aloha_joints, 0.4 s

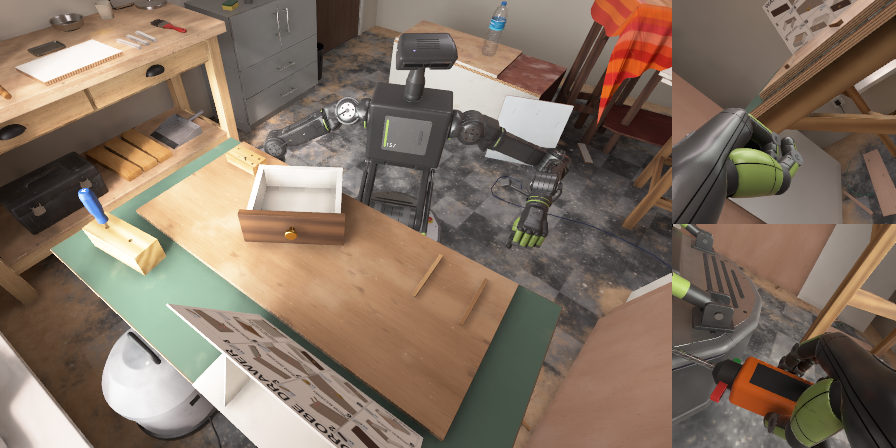R joints 33 63 -120 75 38 44 14, 182 -315 277, -3 33 -94, 57 78 26, 36, tips 14 21 124, 24 72 126, 6 72 125, -10 43 56, -22 42 51. L joints 4 74 11 119 67 -45 15, 499 359 766, 49 -12 -86, -83 23 -51, 0, tips 35 -65 102, 21 -42 64, 5 -40 64, -10 -37 59, -22 -38 54. Torso joints 105. Base. Camera 1245 -4 1594, -65 -14 -74, -22 97 1
[0.071, 1.288, 0.191, 2.070, 1.175, -0.779, 0.256, 0.00, 0.035, -0.065, 0.102, 0.021, -0.042, 0.064, 0.005, -0.040, 0.064, -0.010, -0.037, 0.059, -0.022, -0.038, 0.054, 0.572, 1.097, -2.098, 1.309, 0.658, 0.765, 0.251, 0.37, 0.014, 0.021, 0.124, 0.024, 0.072, 0.126, 0.006, 0.072, 0.125, -0.010, 0.043, 0.056, -0.022, 0.042, 0.051, 0.105, 0.000, 0.000, 0.000]

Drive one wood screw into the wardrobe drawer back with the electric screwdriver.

[0.070, 1.287, 0.192, 2.070, 1.175, -0.779, 0.256, 0.00, 0.034, -0.065, 0.102, 0.021, -0.042, 0.064, 0.005, -0.040, 0.064, -0.010, -0.037, 0.059, -0.022, -0.038, 0.054, 0.735, 1.024, -2.209, 1.322, 0.430, 0.714, 0.372, 0.21, 0.021, 0.066, 0.104, 0.021, 0.048, 0.118, 0.005, 0.050, 0.116, -0.010, 0.043, 0.056, -0.021, 0.042, 0.051, 0.105, 0.000, 0.000, 0.000]
